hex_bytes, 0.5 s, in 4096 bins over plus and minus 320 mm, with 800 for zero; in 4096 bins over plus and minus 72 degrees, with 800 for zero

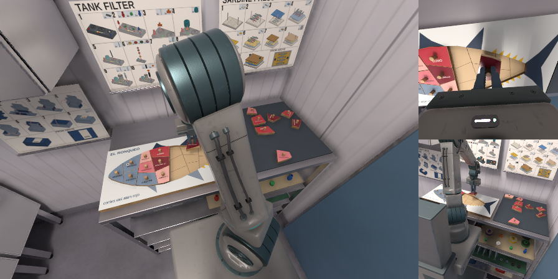R -75 547 476, 1 100 0, 97 -1 26, 12. Base. Head -17 49. Camera 641, 0 75 66, 100 0 0

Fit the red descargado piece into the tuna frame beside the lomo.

86C6368898008006C6FFF800800800800800
